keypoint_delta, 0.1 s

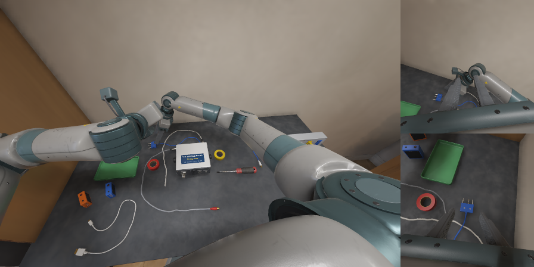R -248 609 521, -44 89 -10, -21 0 98, 68. L -173 319 402, -6 43 90, 86 -44 27, 36. Base. Head -23 48. Camera 679, 0 74 67, 100 0 0

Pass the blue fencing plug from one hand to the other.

R496509499 L500500500 B500500500
